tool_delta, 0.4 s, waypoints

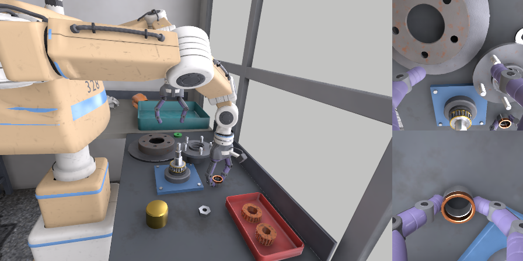R 104 408 560, 0 100 0, -76 0 -65, 28, tips 0 -22 145, 0 22 146. L -81 277 766, 0 100 -1, 97 0 25, 72, tips 0 45 146, 0 -44 147. Base. Camera 427, 3 38 92, 100 -8 0

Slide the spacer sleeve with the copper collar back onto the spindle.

R490507459500500501485t500529486i500458476 L500500500500500500501i500500500 B500500500
